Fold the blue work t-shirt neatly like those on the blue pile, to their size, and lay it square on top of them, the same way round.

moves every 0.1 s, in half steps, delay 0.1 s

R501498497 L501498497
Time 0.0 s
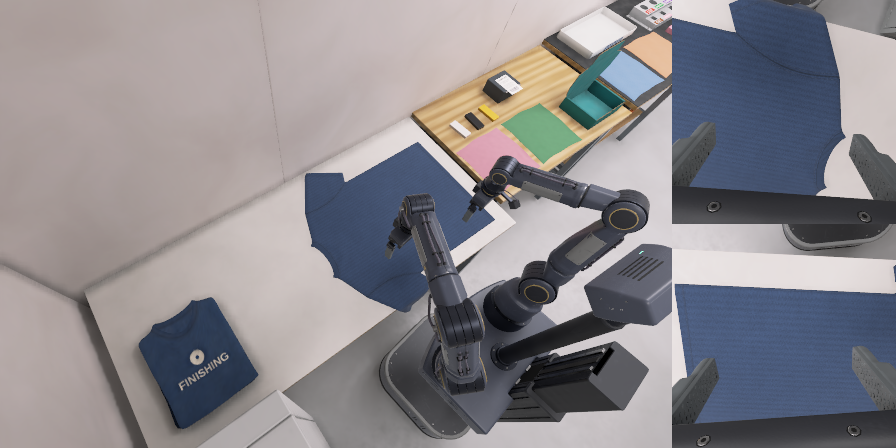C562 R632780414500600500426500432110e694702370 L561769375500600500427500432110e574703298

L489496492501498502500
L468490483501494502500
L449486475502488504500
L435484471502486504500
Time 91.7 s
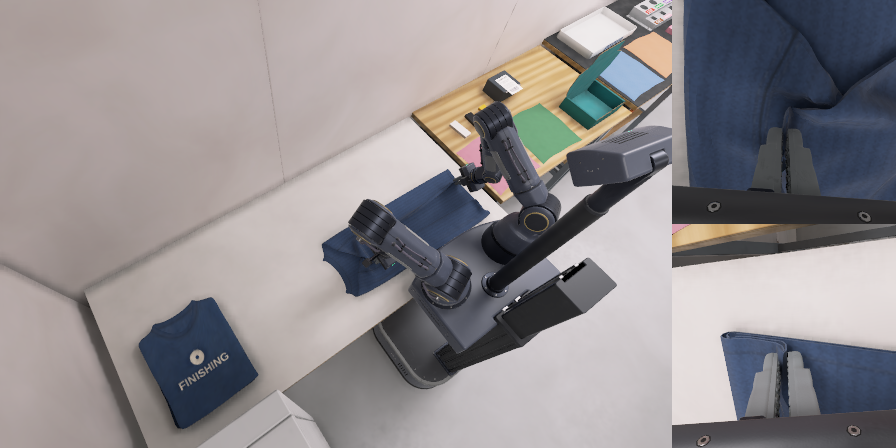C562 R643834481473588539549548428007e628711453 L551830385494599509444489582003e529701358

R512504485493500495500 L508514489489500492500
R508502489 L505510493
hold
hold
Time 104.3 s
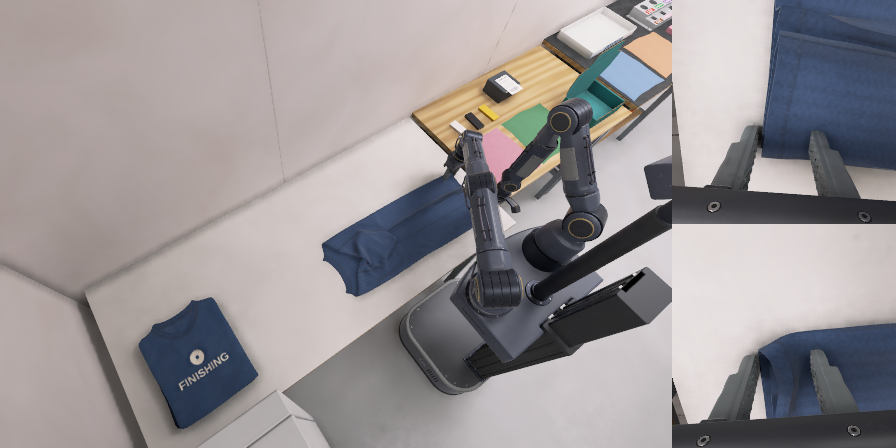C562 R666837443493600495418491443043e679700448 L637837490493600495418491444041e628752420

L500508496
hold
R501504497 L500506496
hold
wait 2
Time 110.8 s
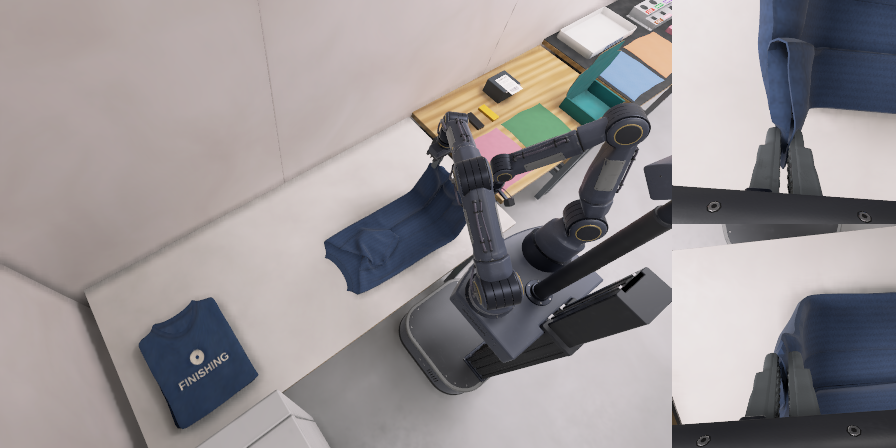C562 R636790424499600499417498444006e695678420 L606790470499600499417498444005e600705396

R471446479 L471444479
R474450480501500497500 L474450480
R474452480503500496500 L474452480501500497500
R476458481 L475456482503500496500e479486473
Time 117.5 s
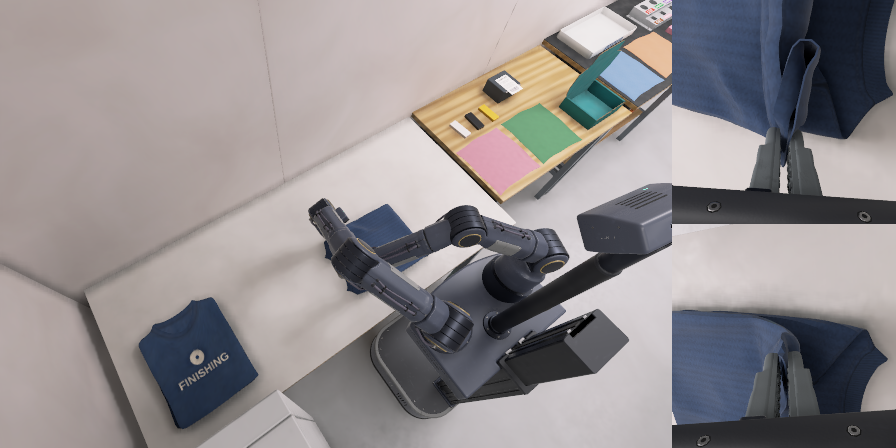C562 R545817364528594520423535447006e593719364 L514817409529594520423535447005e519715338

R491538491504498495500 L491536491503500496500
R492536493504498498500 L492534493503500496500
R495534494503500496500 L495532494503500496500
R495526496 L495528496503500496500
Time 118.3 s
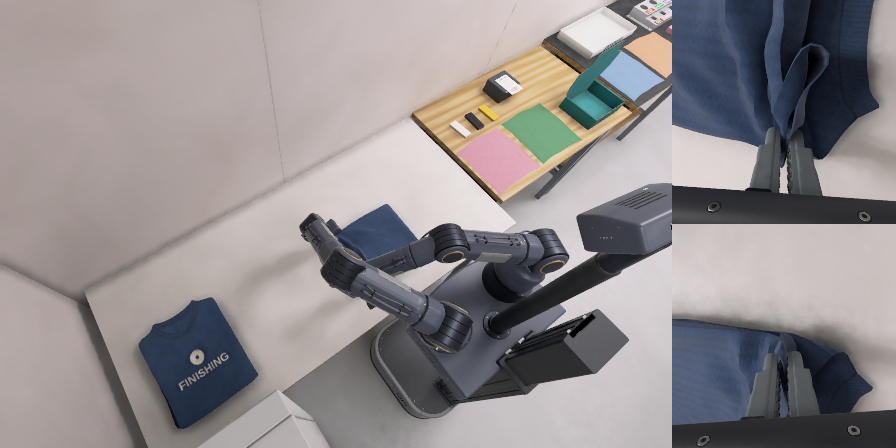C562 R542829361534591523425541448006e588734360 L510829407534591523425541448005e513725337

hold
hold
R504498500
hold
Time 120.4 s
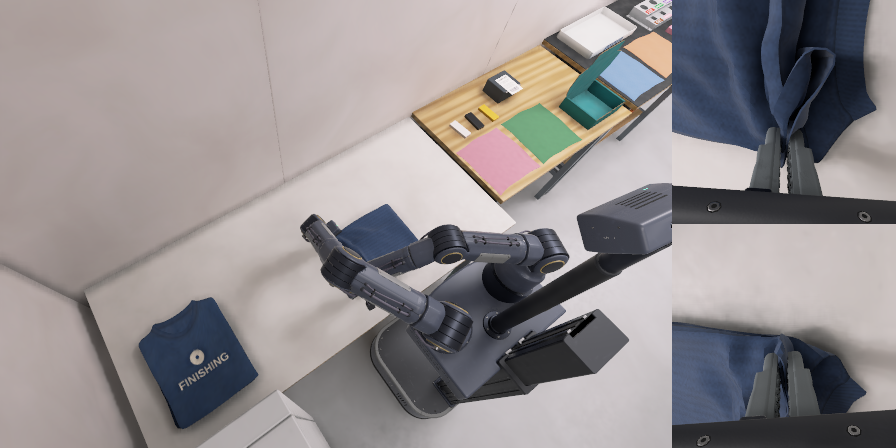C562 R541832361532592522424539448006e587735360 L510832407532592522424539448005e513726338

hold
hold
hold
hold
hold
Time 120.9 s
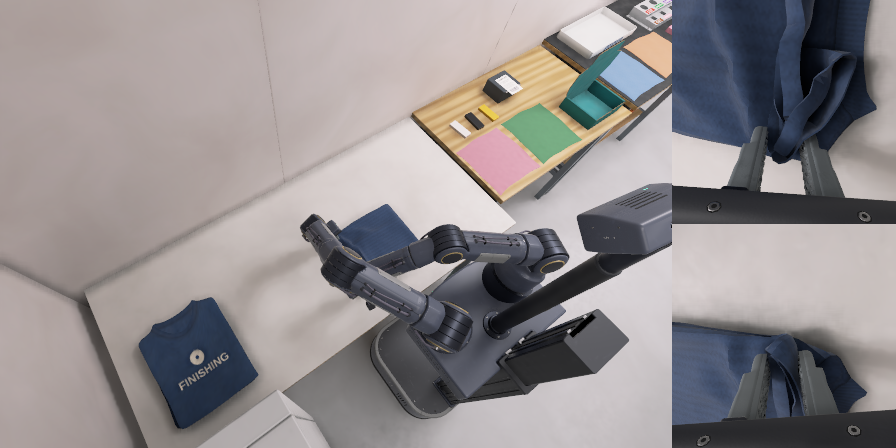C562 R541831361532592522424539448026e587735360 L510832407532592522424539448026e513727338

hold
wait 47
R495498494493500508500 L496498493493500508500
R487500489489500517500 L487498489489500517500e513484516
R478498484483500524500 L480498483483500524500
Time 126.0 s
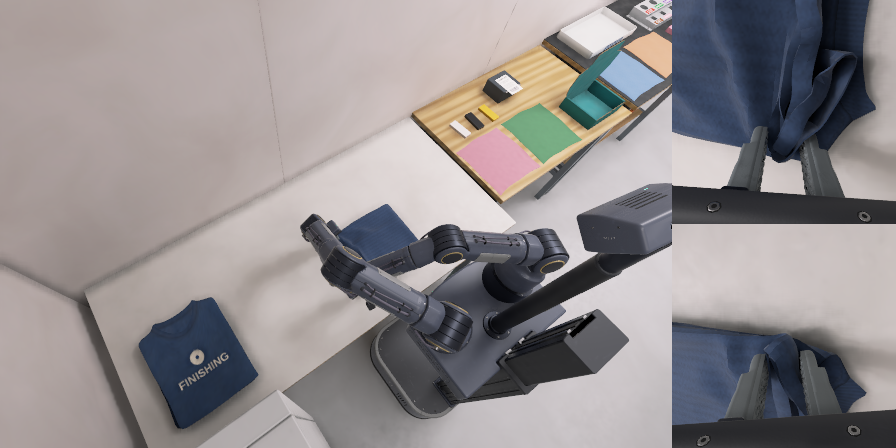C562 R540832360531593521424537447026e587735361 L510832406531593521424537447026e514726339

R475500477482500525500 L475500479482500525500
R469498476482500525500 L472500476482500525500
R470498477482500525500 L469496476482500525500
R471490479483500524500 L470488477483500524500
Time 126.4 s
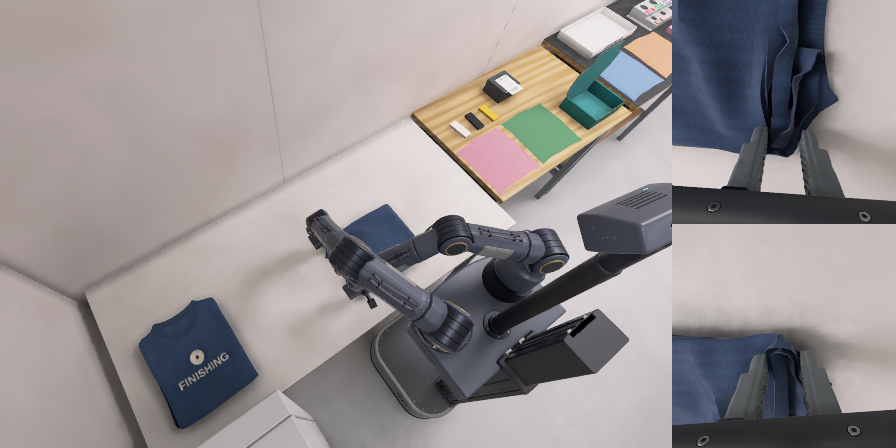C562 R535832356514599510419517444026e589728364 L504832403514599510419517444026e519721344

R476478481486500521500 L475478482486500521500
R484460486 L484462486
R496446493497500504500 L496444493496500505500
R511428503498500501500 L512428505
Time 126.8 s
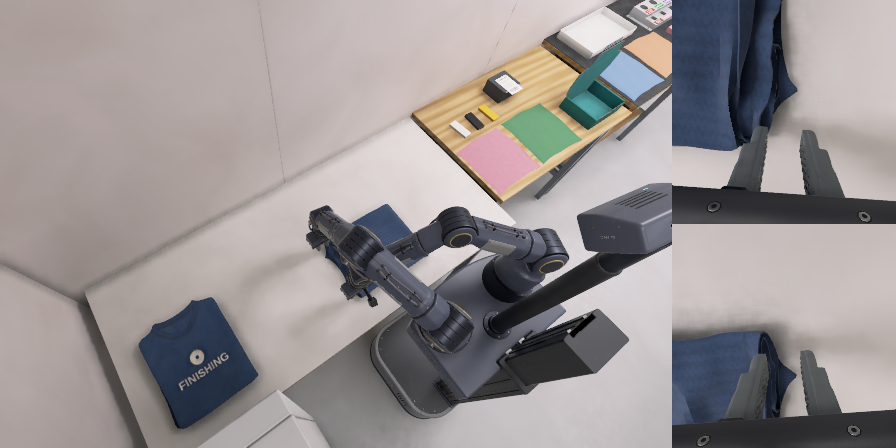C562 R529828353500600501418501443026e591723367 L499828399501600501418501443026e524715347

R529414516 L528416519
R549412533 L548412531
R563414543e558420542 L563412542
R572424550e563424546 L573424550
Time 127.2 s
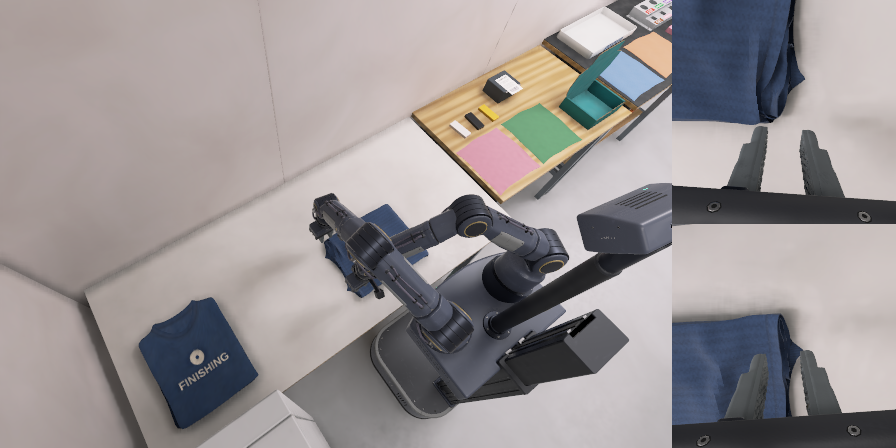C562 R534812356500600500418500443026e599710371 L503812402500600500418500443026e530706345

R574436551e565432543 L574434551
R564452545e556448534 L564450545
R554464537 L553464536
R532480522 L533480519
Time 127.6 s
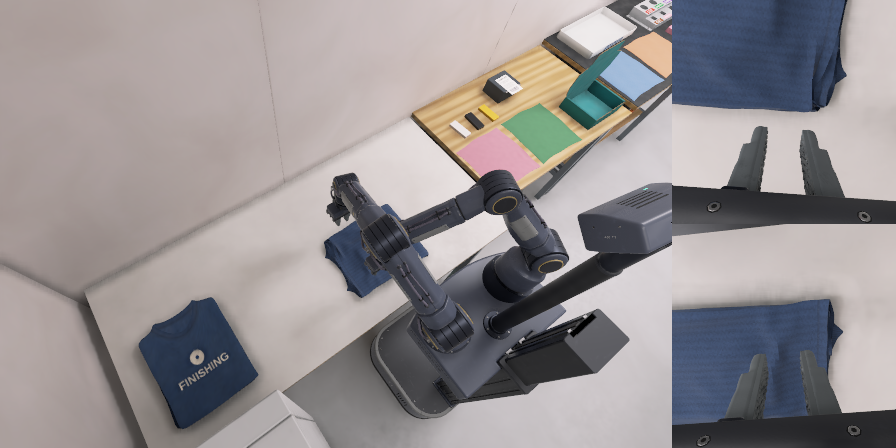C562 R548798366499600500418499443026e612695379 L518798412500600500418500443026e538700347

hold
R504500498 L502498499
hold
R504498500500500500520 L502498499500500500540
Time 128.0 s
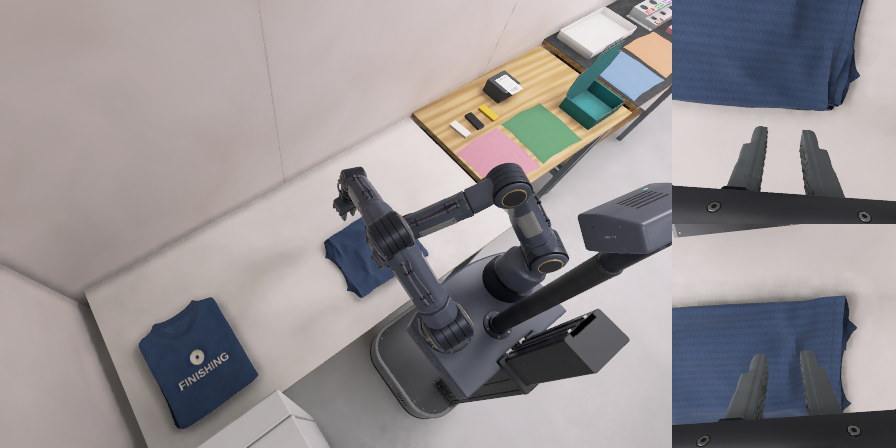C562 R552796368500600500418500443026e616693381 L522796414500600500418500443026e540699349

R509500504 L501496497502494504540
R513502507 L498492496501488506540
R515504508 L498490496500484509540
R516504510 L497490495498482510540
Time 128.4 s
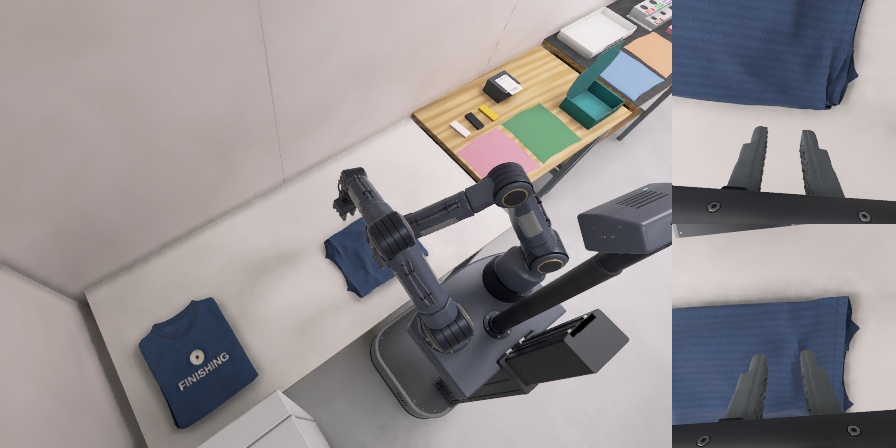C562 R553796369500600500418500443033e616692381 L521795414498600500420499440032e541698348

R517506511 L497490495500482509540
R520506512 L496490493501480511540
R519504510 L496490493499480512540
R519504510 L496488493499478512530
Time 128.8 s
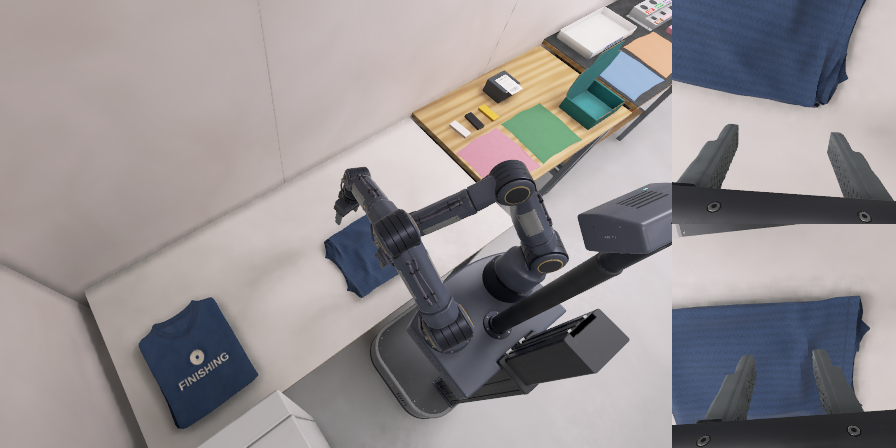C562 R556798371500600500418500443046e618691383 L520794413491600500429494430080e544695348

R522506511 L496488493499478512500
R522506511 L495488491499478512500
R522506511 L495488491499476512500
R520506512 L496486493499476512500
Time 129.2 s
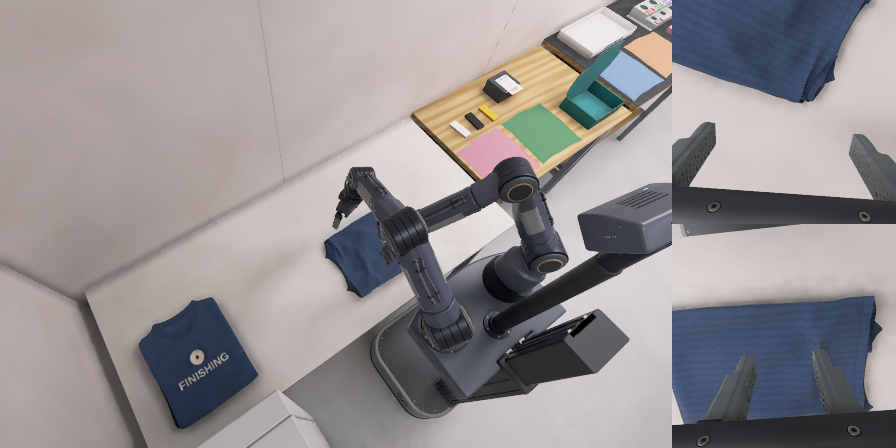C562 R560799374500600500418500443046e620690384 L518792412483599497442488419110e548693349

R523508513 L494488492500476513500
R523506513 L495488491500476513500
R524506515 L495486491499474512500
R524506515 L494486489500474513500
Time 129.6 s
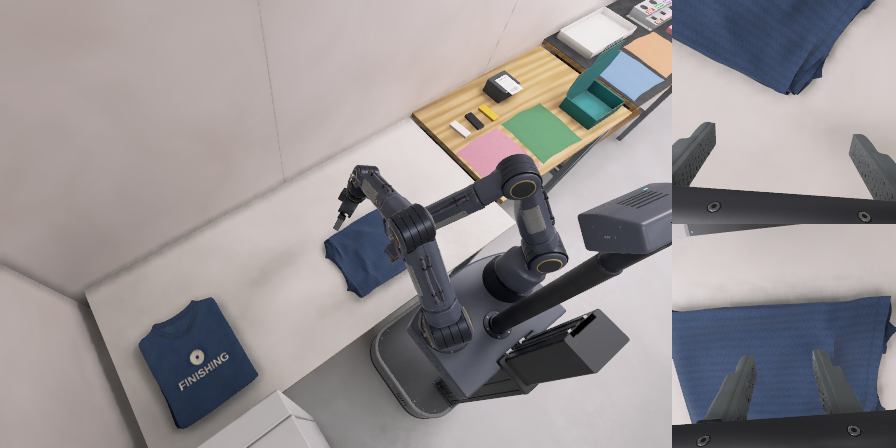C562 R564801376500600500418500443046e622689386 L517789410476597494458484411110e552692350

R524508515 L494486489500474513500
R524508512 L496486488500474513500
R523508513 L495486491498474514500
R525508514 L494486489498474514500
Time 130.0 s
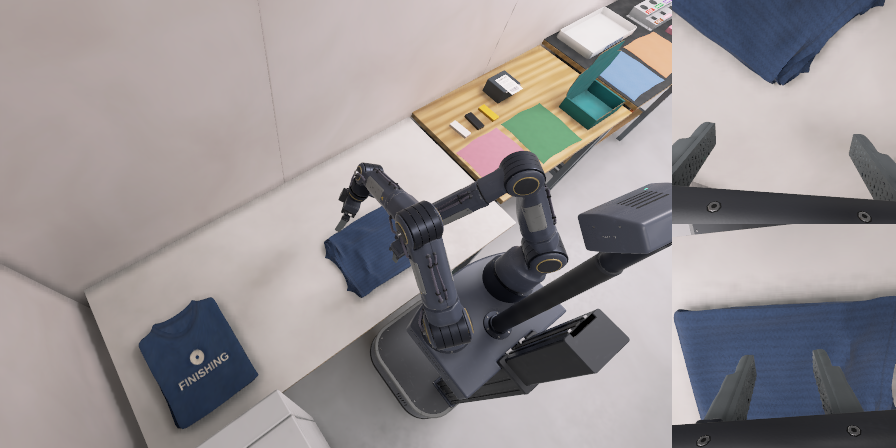C562 R569802379500600500418500443046e624688387 L515787408469594489478481404110e556691352

R524506515 L494484489500474513500e510504511
R523506513 L494484489500472513500
R523508513 L494486489500472513500
R525508514 L497486490498474514500
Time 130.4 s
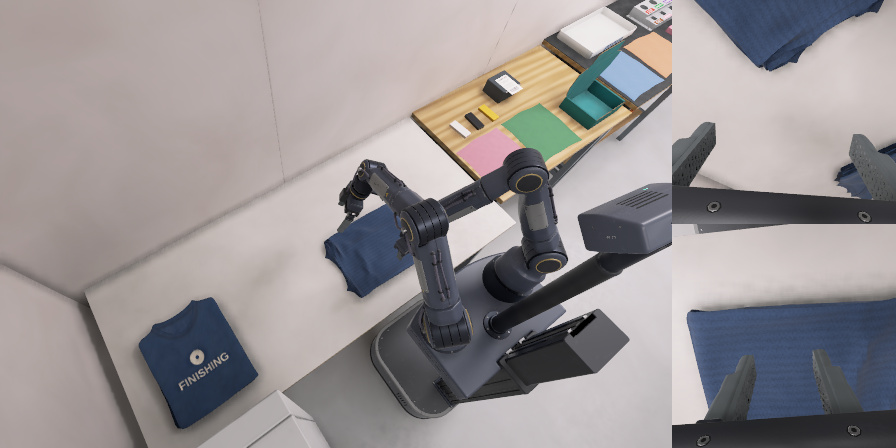C562 R573804382500600500418500443046e626688389 L514784406463591481499479402110e559691354

R524506515 L496486488498474514500
R525506514 L496484488500474513500
R523508513 L496484488500474513500
R524508512 L496486488500474513500
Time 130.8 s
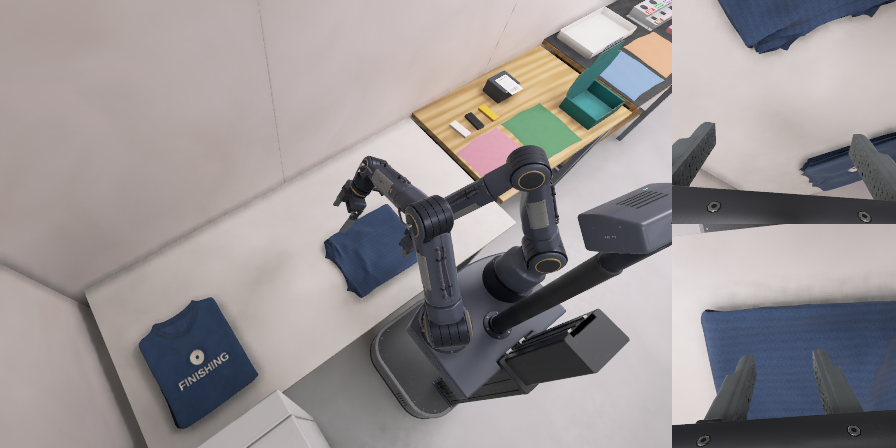C562 R578806385500600500418500443046e628687391 L513781404458587474519480404110e563691356

R523508513 L496486488500474513500
R523508513 L496486488500474513500
R521506514 L497486490498474513500
R523506513 L497486490498474513500
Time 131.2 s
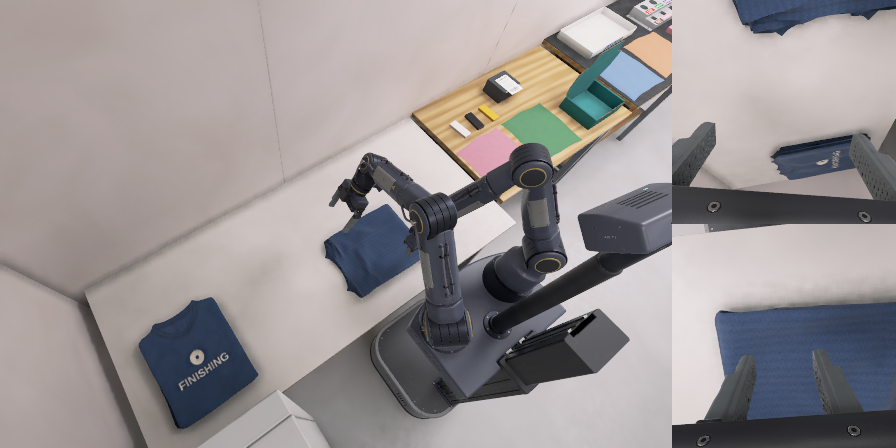C562 R582808388500600500418500443046e630687392 L511779402456583466539483409110e565693359

R523506513 L497486490500476513500
R522508511 L496486488500476513500
R520506512 L498486488499476512500
R520506512 L498488488499476512500
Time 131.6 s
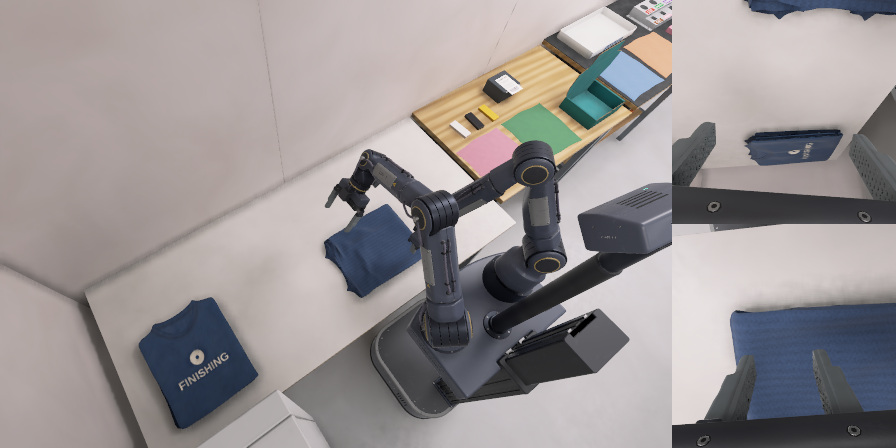C562 R587809391500600500418500443046e632686394 L510776401456579457556487418110e567695362

R520506512 L497488490499478512500
R519506510 L497488490501480511500
R518506509 L498488492501480511500
R518506509 L500490491498480510500
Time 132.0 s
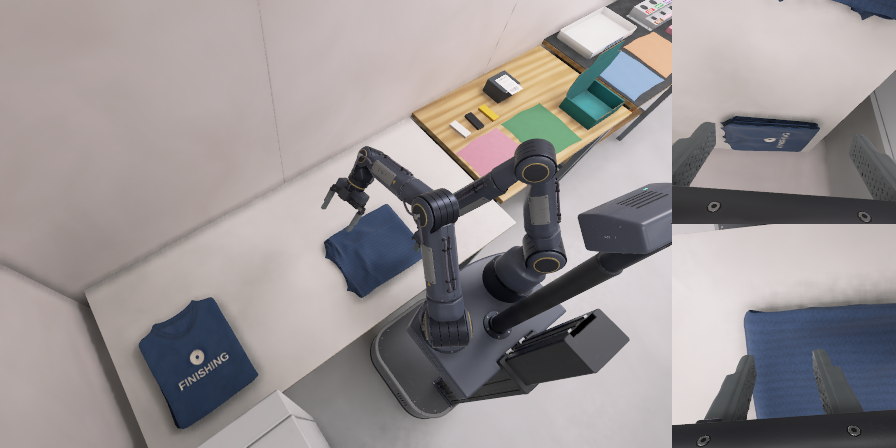C562 R591811394500600500418500443046e633686396 L509774399457575450570492429110e568697365

R518506509 L500490491498480510500
R516504510 L499490489500482509500
R515504508 L498490492500484509500
R513504507 L499490494499486507500
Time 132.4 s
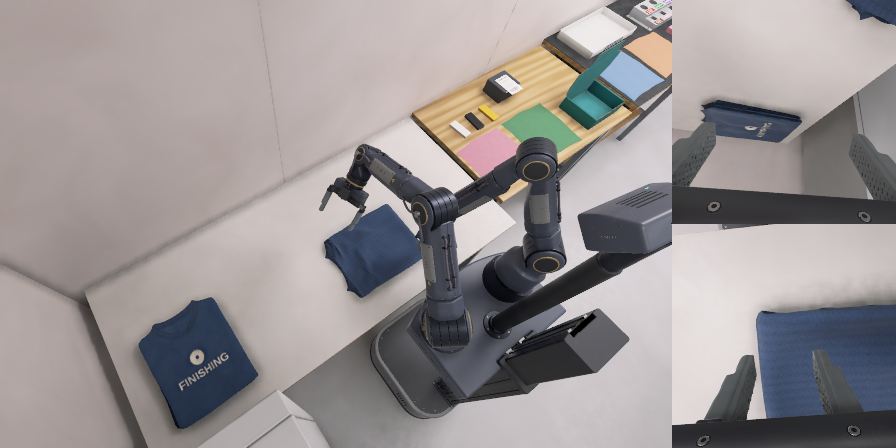C562 R594812396500600500418500443046e634686397 L509772397460572444579497439110e569699367

R509502504 L500494496500490504500
hold
hold
hold
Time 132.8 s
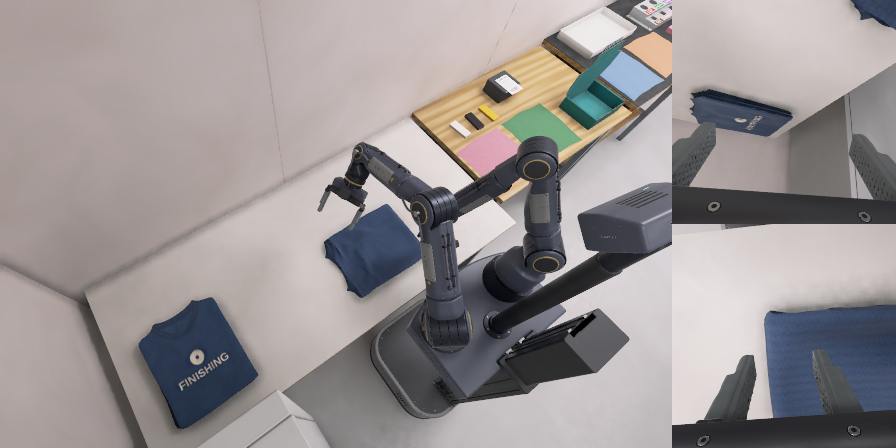C562 R596813397500600500418500443046e635686397 L509771397461571441583500445110e568700368

hold
hold
R499500498 L501500497
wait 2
L501498497
hold
L502498499500500500460
R501500497 L506500503501506497460
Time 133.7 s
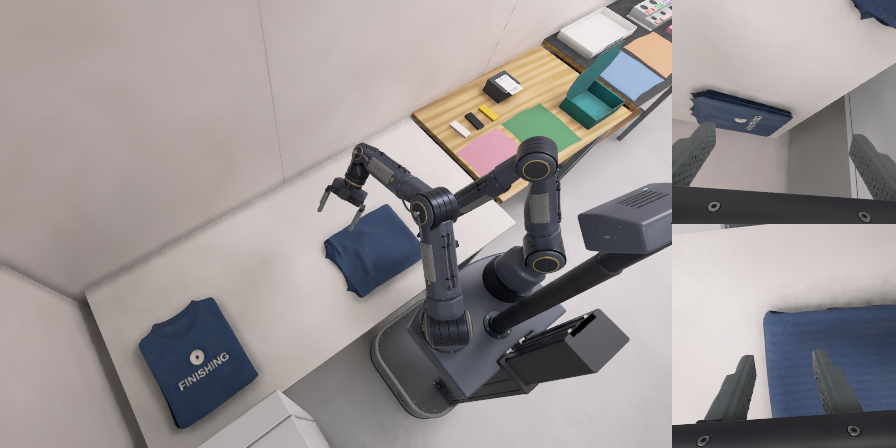C562 R596813397500600500418500443046e635686397 L509771396461571441583500445110e568700368

R502502499 L511502508503512496460
R502502499501500502500 L512504510503516494460
R502504499 L511504512503516494460
R501504497501500502500 L512506514503518494467
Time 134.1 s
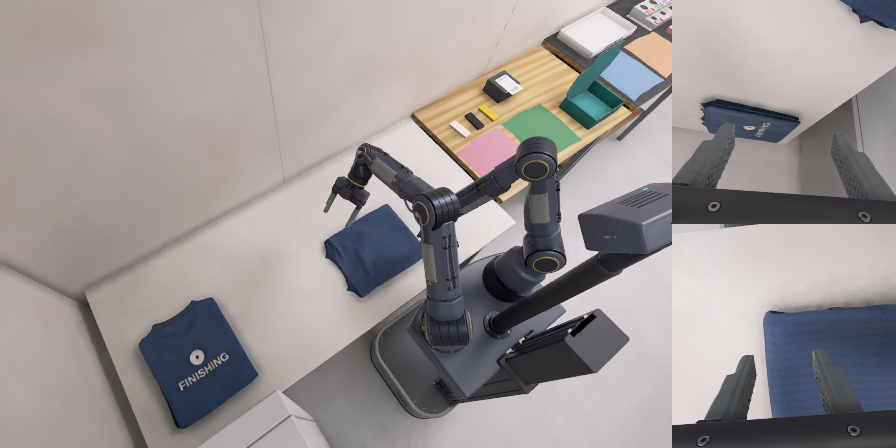C562 R596813397499600500418499443046e634686397 L510772398459573446578498438072e569698367

R502504499 L515508515503518494500
R502502499501500502500 L515508515503520494500
R502502499 L515508515505520493500
R502504499501500502500 L517510516504520491500
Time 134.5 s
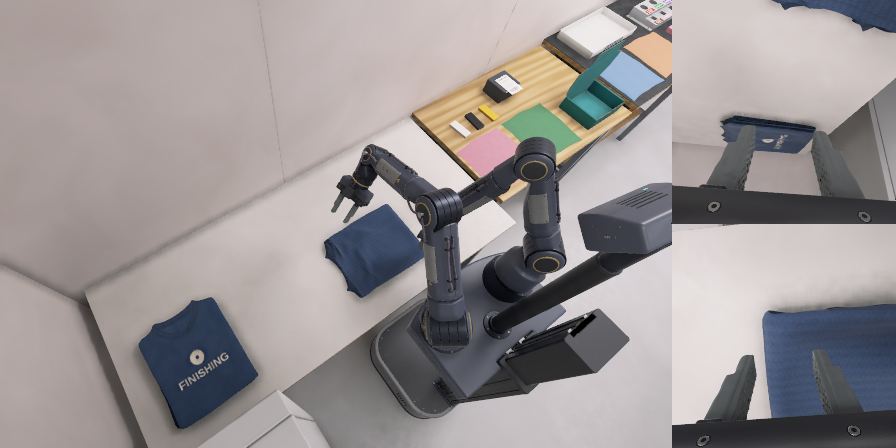C562 R596814397498600500418499443046e634687397 L513774402455576453569496428046e570696365

R502504499 L518512518504520491500
R502504499501500502500 L519512519504522491500
R502504499 L518512518505522493500
R502504499499500503500 L519512519505522493500
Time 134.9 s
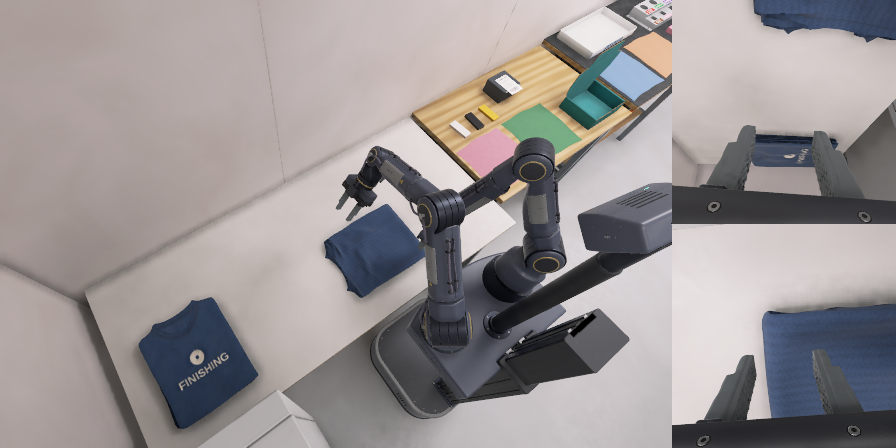C562 R596815397497600501418498443046e633687397 L516776406454580462557494418046e571694363

R502504499 L519514519504522491500
R502504499501500502500 L520516521504524491500
R502504499501500502500 L520516521504524491500
R501504497 L523516522506524490500
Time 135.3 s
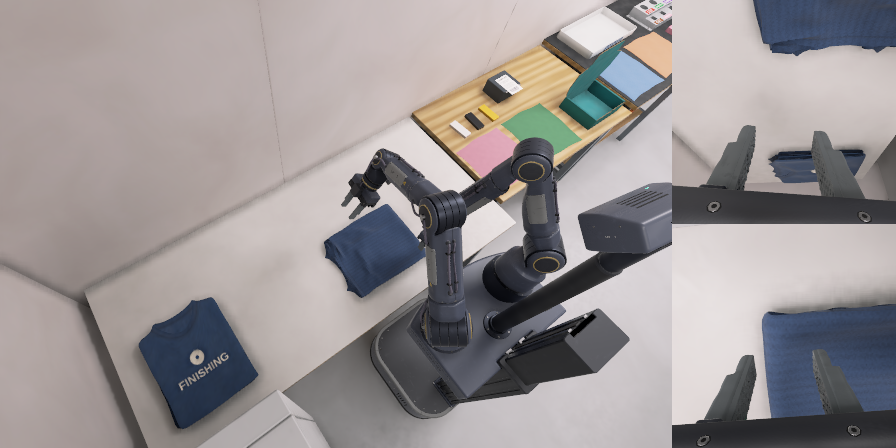C562 R596817397496600501418497443046e632687397 L520780410453584473542494410046e571693361

R502504499501500502500 L523518522506524490500
R502504499 L523520522504524491500
R502504499500500504500 L525520523504526491500
R502506499 L525520523506524490500
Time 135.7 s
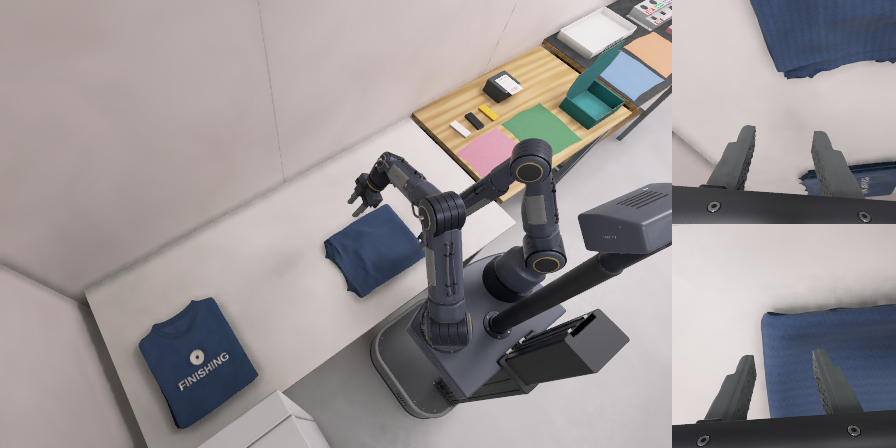C562 R596818397495600501418496443046e631688397 L525784415455588483526494403046e570692360

R502506499 L525520523506526490500
R500504500501500502500 L525522523505526488500
R500504500 L526520525505526488500
R502504499501500502500 L526520525504524491500
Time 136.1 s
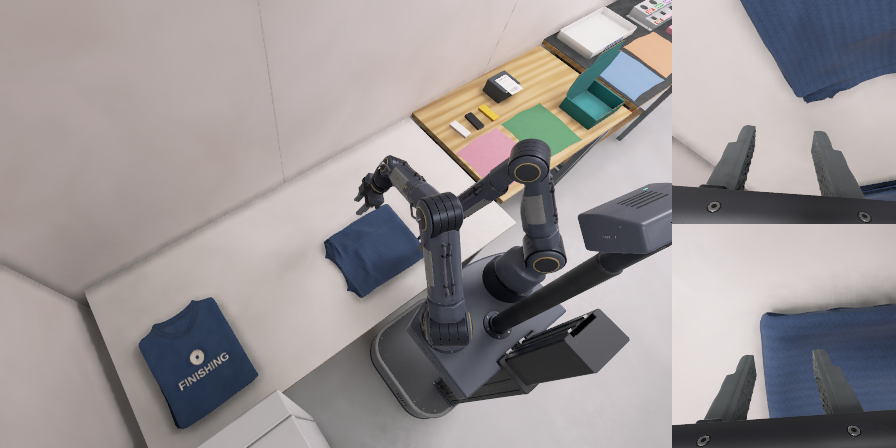C562 R596819397493600501418495443046e631688397 L530788420460592494507497400046e569692359

R502506499501500502500 L527522526504526491500
R502504499 L528524524503526492500
R502504499501500502500 L527524522498526492500e482514509
R502504499 L527524522496526493500
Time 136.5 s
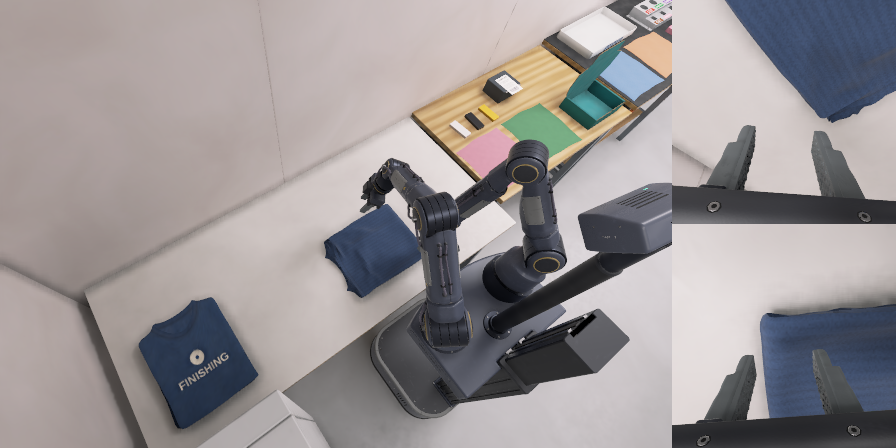C562 R596820398492600502418494443046e629689396 L536793425466594503488499401046e567693360

R502506499499500503500 L527524522495524494500
R502506499 L529526521495526494500
R502504499501500502500 L531526520494526497500
R502504499502500504500 L531528520494526497500
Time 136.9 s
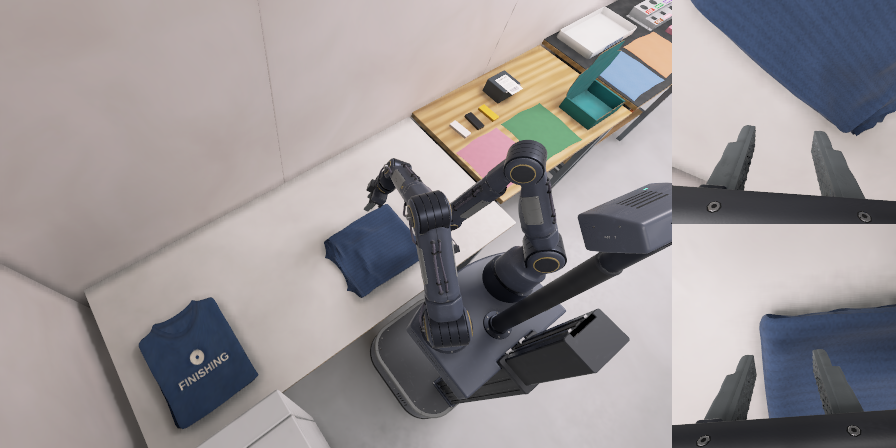C562 R596821398491600501418493443046e629689397 L541799430471596505470495405046e564697363

R502504499 L530530518495524496500
R502504499 L530530518495522494500
R500504500501500502500 L530530518495524494500
R502504499 L531530520494524497500
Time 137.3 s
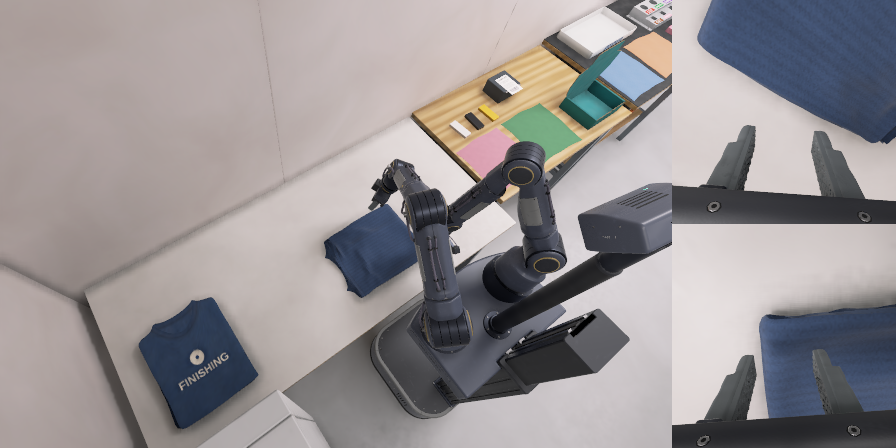C562 R596822398489599502418492443046e627690396 L548805434475597505453493412046e564701368

R501504497 L530530518494522497500
R501504497501500502500 L532532517495522496500
R500504500 L526530516495522496500
R502504499499500503500 L528530515495522496500
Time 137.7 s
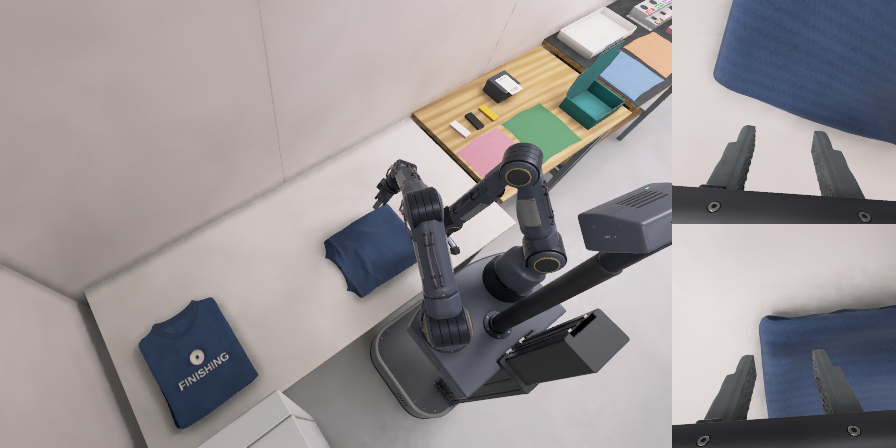C562 R596823398488599502418491443046e626690395 L554812438479598505439491421046e564707372

L529530516495520496500
R502502499501502502500 L526530516495520496500
R501504497 L526528516495520496500
R501504497501500502500 L525526514496518497500
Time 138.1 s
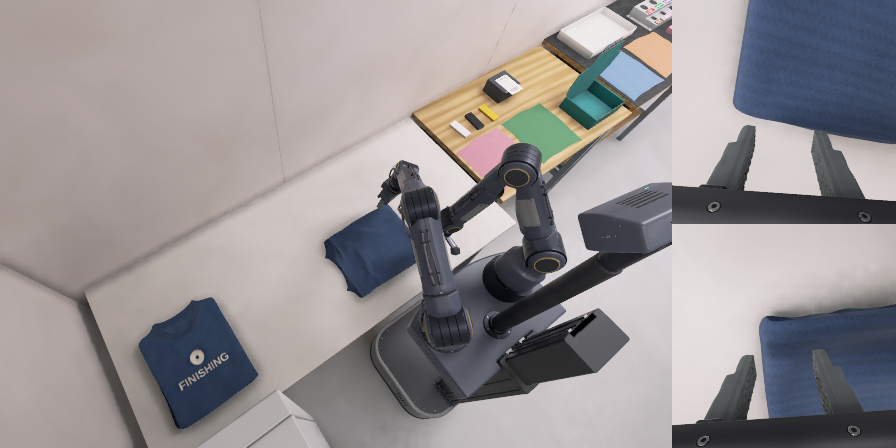C562 R596824398487599503418490444046e625691395 L559819442482598504428490432046e564713377

R502504499 L525524514496516497500
L524526512496516497500
R502502499 L522524511496516497500
R501500497501500502500 L513514507
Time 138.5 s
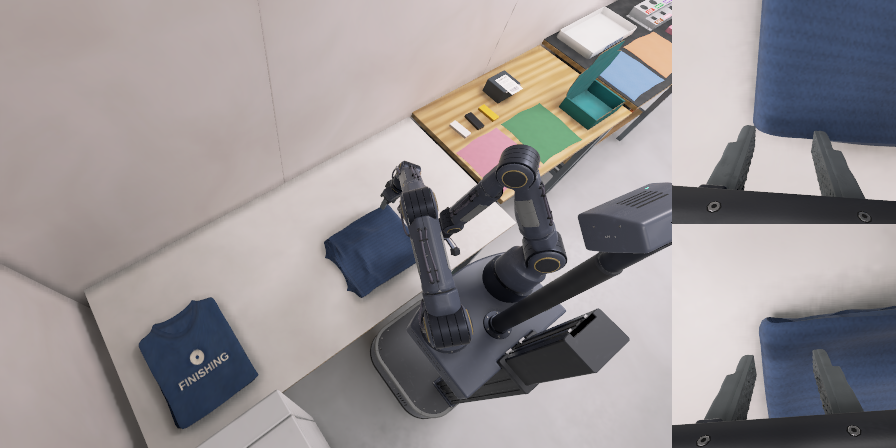C562 R596825398486599503418490444046e624691394 L564824445485599503420489441046e565719380

R501500497
hold
hold
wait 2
R500508500 L502508499
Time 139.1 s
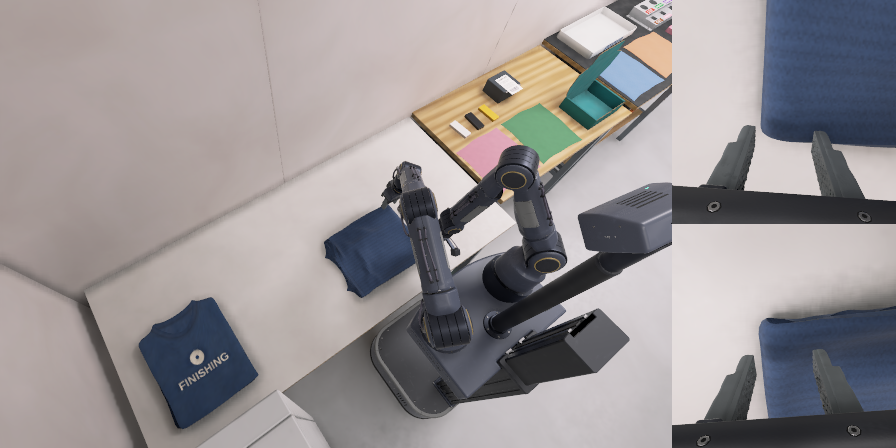C562 R596825398485599503418490444046e624691394 L565826446485599503418489443046e565721381

R500518500 L502518499
R500524500 L502524499
R502526499 L501526497
R502526499 L501526497
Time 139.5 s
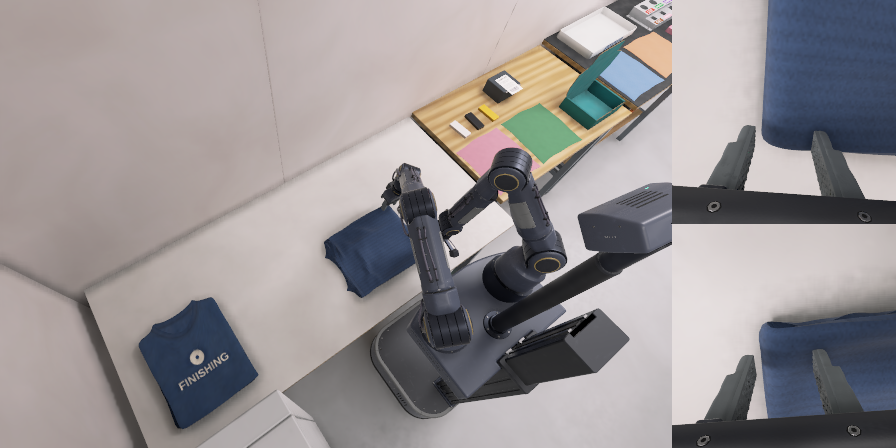C562 R596829398485599503418490444046e620694394 L565829446485599503418489443046e566723383

R502526499 L501526497
R499524498 L502524499
R499520498 L502518499
L501510497
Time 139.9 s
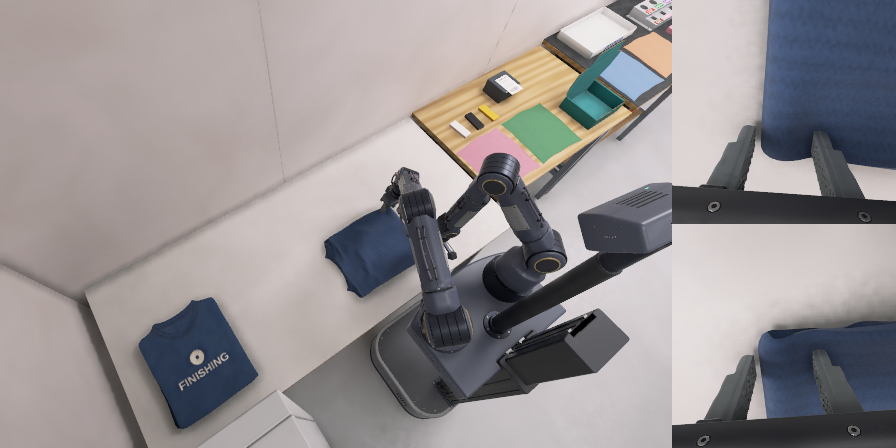C562 R596835398485599503418490444046e614698393 L565835446485599503418489443046e566726384

hold
hold
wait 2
R501502497 L500500500
R501504497 L500502500
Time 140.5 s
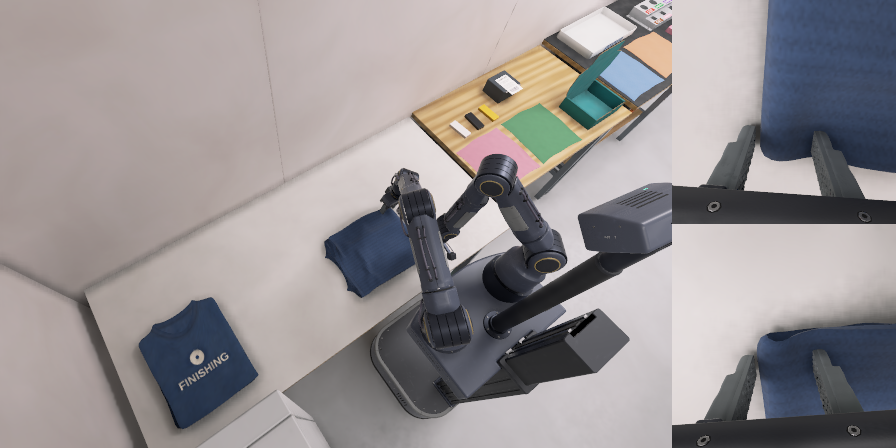C562 R596835398485599503418489444046e613700393 L565836446485599503418489443046e566727385

R500504500 L499504498
R500504500 L499506498
hold
hold
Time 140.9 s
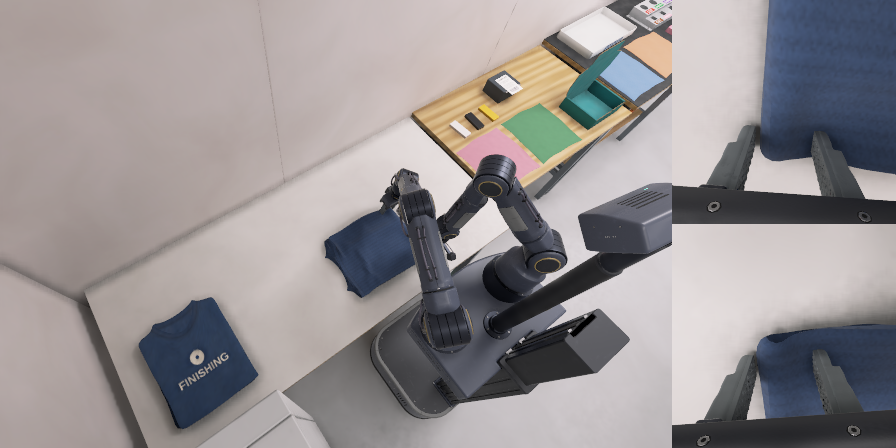C562 R596836398485599503418489444046e612700393 L565836446485599503418489443046e566728385

L499504498
R499504498
hold
L499506498
R502504499
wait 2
R502502499499500498494 L501506497501502497494
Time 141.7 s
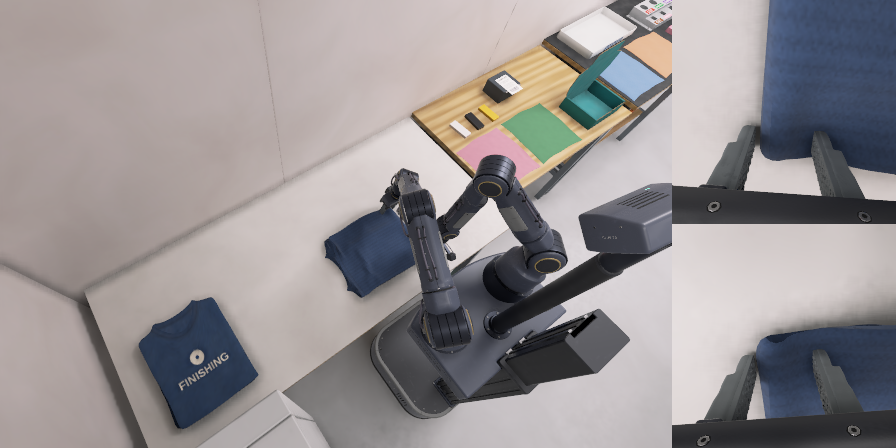C562 R596836398485599503418489444046e612701394 L565837446485599503418489443046e566728385

hold
R500504500502500499500
R502504499502500499494 L499504498500500500500
L502504499500500500494
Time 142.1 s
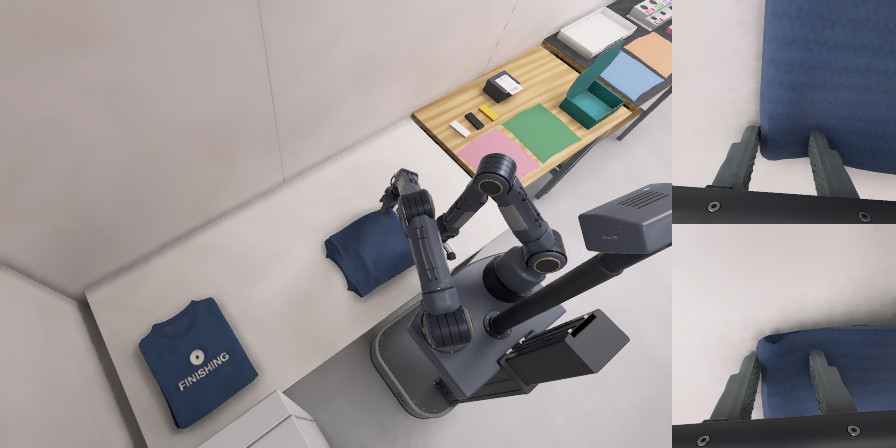C562 R596836398485599502418489443041e613700394 L565837446485599503418489444040e566728385

R504504500502500499494 L502506499
L504506498502500499494
R504506500501500497494
L504506498501500497494
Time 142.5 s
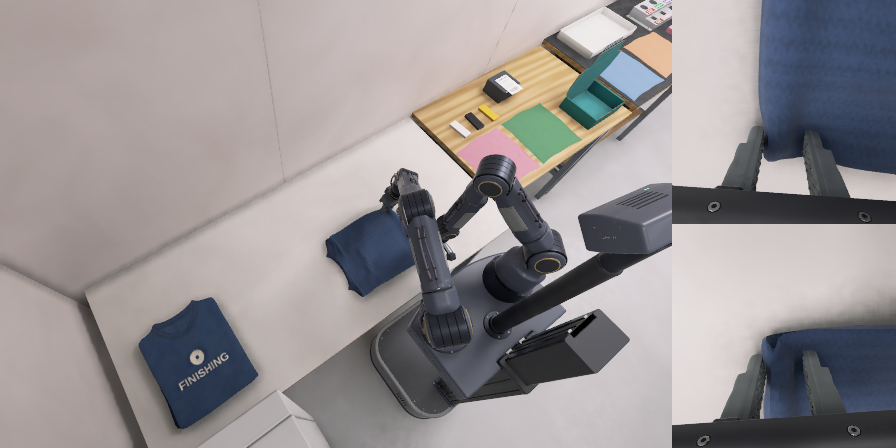C562 R596836398484599503418489443031e612700394 L565836446485599502418489443031e566728385

R504504500501500497494
L501506497500500500494
R504506500502500499494
L501508497500500500494
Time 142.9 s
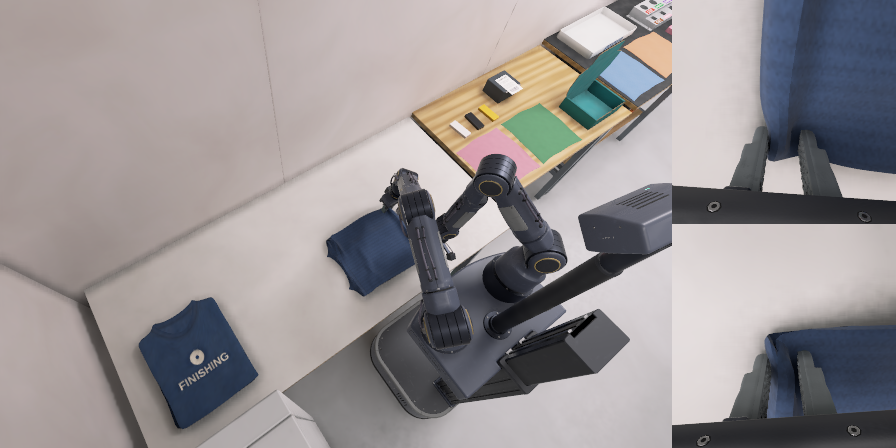C562 R596836398485599502418489443022e613700394 L565836446485599503418489443024e566728385

R504504498500500500494 L501506497
L504506498501500497494
R502506499501500497494
L503506496502500499494
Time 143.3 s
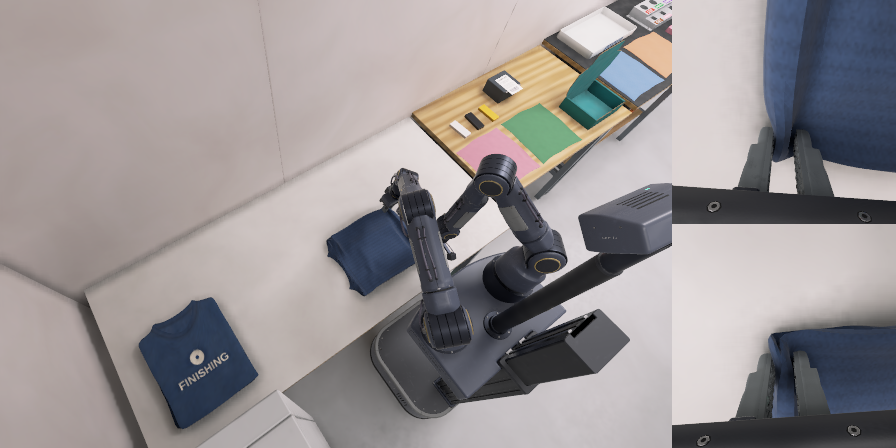C562 R596836398484599502418488443016e613700394 L565836446485599503418489443016e566728385

R502504499
L502506499499500498495
R502504499500500500495 L502506499499500498500
hold
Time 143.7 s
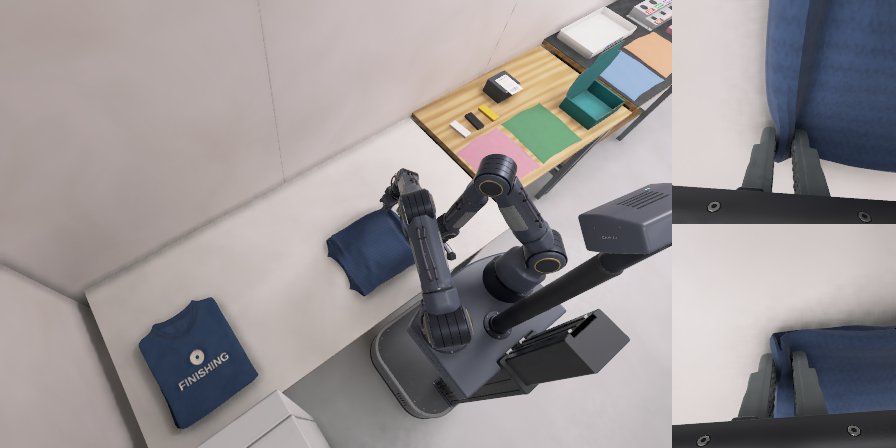C562 R596836398485599503418490443014e613700394 L565836446485599503418489443012e566727385

hold
L503506496500500500496
R501504497500500500496
L501506497500500500504
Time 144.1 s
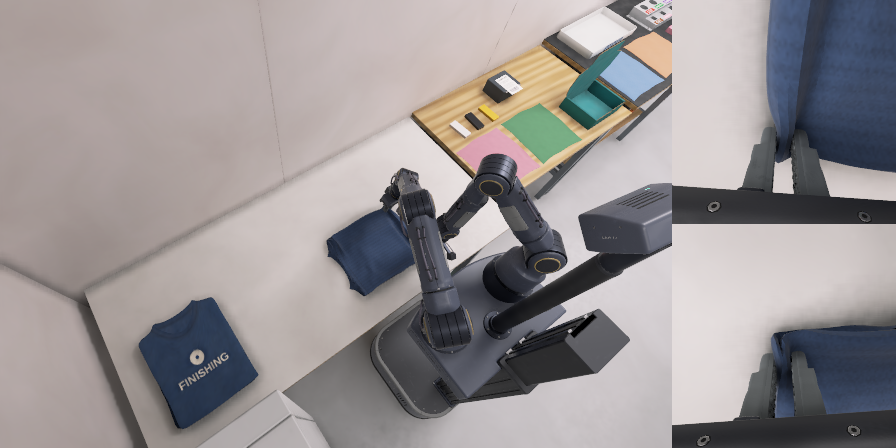C562 R596836398485599503418489443012e613700394 L565836446485599503418489443012e566727385

hold
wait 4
R497494495502504499500 L498496492501504497500
R494484492 L493484488
R490474489501504497497 L489474488499504498504
